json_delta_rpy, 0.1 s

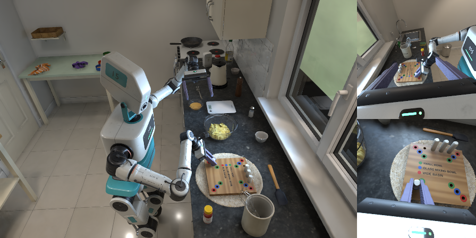R 501 38 963, 59 11 -80, 17 -98 0, 21. L 397 204 1312, 26 -87 -43, -96 -27 -4, 128. Base. Camera 477 -928 2019, -14 78 -61, 99 15 -4

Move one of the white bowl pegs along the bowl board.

{"right": {"position": {"x": 0.3, "y": -0.3, "z": -0.4}, "grip": 0.28}}
